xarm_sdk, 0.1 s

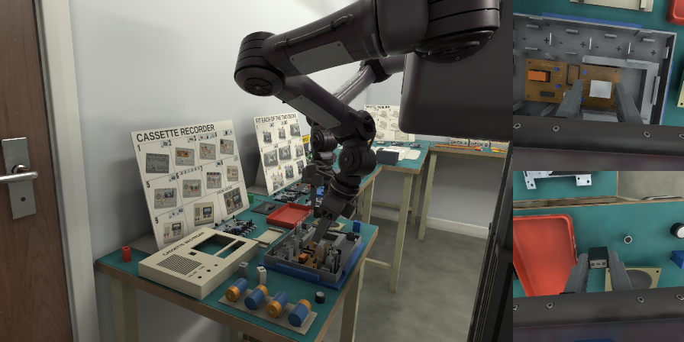R 365 -225 827, 0 0 -100, -100 -3 0, 25. L 292 -16 832, 34 1 -94, 2 -100 -1, 39. Base. Camera 63 758 1183, 46 -86 -24, -88 -48 3
right.set_servo_cartesian([365.3, -225.1, 827.1, 179.9, 0.2, -88.4])
right.set_gripper_position(192)
left.set_servo_cartesian([291.7, -15.6, 832.4, -179.7, -19.9, 0.8])
left.set_gripper_position(303)
base.move(0.0, 0.0, 0.0)

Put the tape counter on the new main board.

right.set_servo_cartesian([364.3, -220.8, 839.3, 179.9, 0.1, -88.4])
right.set_gripper_position(0)
left.set_servo_cartesian([313.8, 12.4, 853.1, -179.8, -17.3, 12.3])
